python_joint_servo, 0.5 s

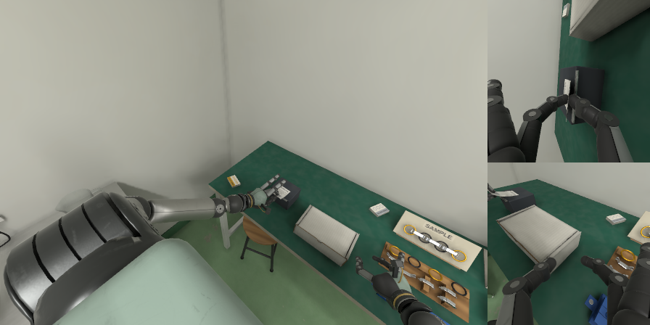R joints 37 48 -78 99 2 -16 140, 595 -100 964, 67 54 -51, 67 -73 11, 38, tips 0 -29 145, 23 103 129, 0 27 147, -23 103 129. L joints 6 50 -41 86 8 2 55, 626 309 947, 89 -32 -34, -35 1 -94, 0, tips 0 8 144, 23 -99 132, 0 -6 146, -23 -98 133. Torso joints 922. Base. Camera 117 56 1655, 55 49 -67, 67 -75 0
right.servo_j([0.641, 0.846, -1.364, 1.720, 0.030, -0.287, 2.435])
right.gripper.move(0.038)
right.move_thumb(0.000, -0.029, 0.145)
right.move_index(0.023, 0.103, 0.129)
right.move_middle(0.000, 0.027, 0.147)
right.move_ring(-0.023, 0.103, 0.129)
left.servo_j([0.108, 0.865, -0.711, 1.507, 0.148, 0.028, 0.954])
left.gripper.move(0.000)
left.move_thumb(0.000, 0.008, 0.144)
left.move_index(0.023, -0.099, 0.132)
left.move_middle(0.000, -0.006, 0.146)
left.move_ring(-0.023, -0.098, 0.133)
torso.move(0.922)
base.move(0.000, 0.000, 0.000)

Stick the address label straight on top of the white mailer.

right.servo_j([0.905, 0.582, -1.434, 1.250, -0.268, 0.127, 2.390])
left.servo_j([0.148, 0.914, -0.696, 1.755, 0.036, -0.256, 1.020])
left.move_thumb(0.000, -0.001, 0.140)
left.move_index(0.023, -0.088, 0.141)
left.move_middle(0.000, 0.007, 0.140)
left.move_ring(-0.023, -0.089, 0.139)
